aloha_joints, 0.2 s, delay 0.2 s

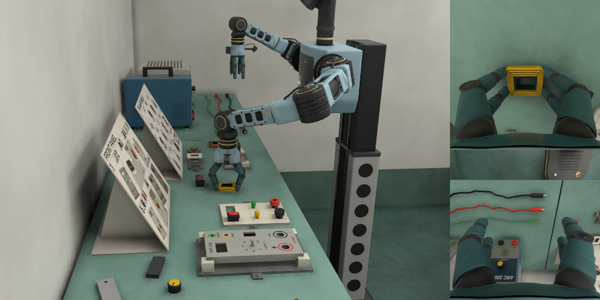R joints -64 77 90 119 97 -115 -73, 313 -455 267, 0 0 -100, 0 100 0, 112, tips 19 -66 131, 19 66 131, -19 66 131, -19 -66 131. L joints 76 62 -98 107 -102 73 39, 436 270 16, 0 0 -100, 99 -14 0, 53, tips 19 35 131, 19 -34 131, -19 -34 131, -19 35 131. Torso joints 734. Base. Camera 608 1778 635, -10 -94 -31, -99 11 1
[1.333, 1.078, -1.712, 1.866, -1.788, 1.273, 0.689, 0.47, 0.019, 0.035, 0.131, 0.019, -0.034, 0.131, -0.019, -0.034, 0.131, -0.019, 0.035, 0.131, -1.115, 1.346, 1.564, 2.069, 1.701, -2.003, -1.269, 1.00, 0.019, -0.066, 0.131, 0.019, 0.066, 0.131, -0.019, 0.066, 0.131, -0.019, -0.066, 0.131, 0.734, 0.000, 0.000, 0.000]

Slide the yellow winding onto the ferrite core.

[1.407, 1.104, -1.653, 1.951, -1.727, 1.387, 0.730, 0.34, 0.019, 0.026, 0.129, 0.019, -0.017, 0.128, -0.019, -0.016, 0.128, -0.019, 0.017, 0.128, -1.115, 1.345, 1.564, 2.069, 1.700, -2.002, -1.269, 1.00, 0.019, -0.066, 0.131, 0.019, 0.066, 0.131, -0.019, 0.066, 0.131, -0.019, -0.066, 0.131, 0.734, 0.000, 0.000, 0.000]
